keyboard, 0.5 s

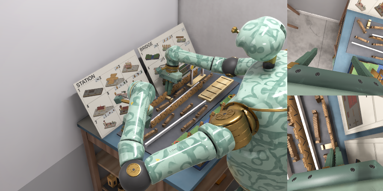R 76 1000 1398, -16 97 -19, -75 1 66, 5. L -72 833 908, -15 98 13, 66 0 75, 110. Base. Camera 1037, -3 59 81, 100 5 0

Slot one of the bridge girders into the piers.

R> r30 x5
